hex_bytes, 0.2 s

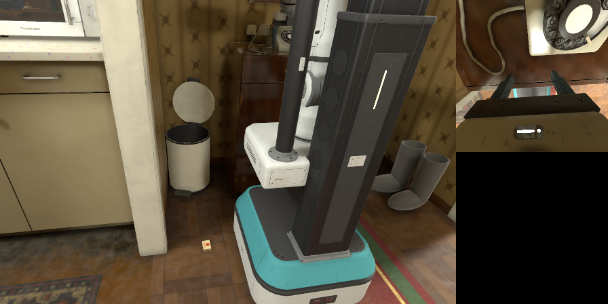R 254 162 1284, 0 100 9, 98 -2 20, 80. Camera 1010, 2 50 87, 100 -4 0

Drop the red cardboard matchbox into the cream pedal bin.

60D6C97FA7FB85073F517
